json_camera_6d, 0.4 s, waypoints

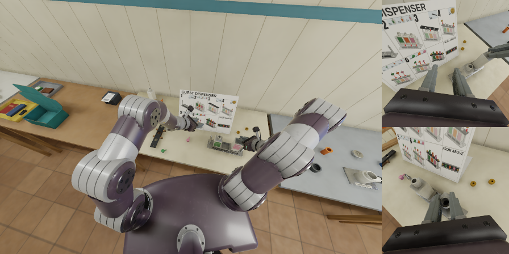R 312 79 809, -34 -13 93, 88 -38 27, 22. L 50 -26 788, 64 -4 77, 59 66 -46, 37. Base. Camera 1712, 0 -57 -82
{"right": {"position": [0.312, 0.079, 0.809], "rotation": [-0.321, -0.914, -0.248, 0.885, -0.383, 0.265], "gripper": 0.022}, "left": {"position": [0.050, -0.026, 0.788], "rotation": [0.493, -0.748, -0.444, 0.592, 0.663, -0.458], "gripper": 0.037}, "base": [0.000, 0.000, 0.000]}

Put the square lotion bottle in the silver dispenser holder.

{"right": {"position": [0.312, 0.093, 0.829], "rotation": [-0.322, -0.914, -0.247, 0.885, -0.383, 0.264], "gripper": 0.000}, "left": {"position": [0.050, -0.026, 0.788], "rotation": [0.494, -0.748, -0.444, 0.592, 0.663, -0.458], "gripper": 0.037}, "base": [0.000, 0.000, 0.000]}
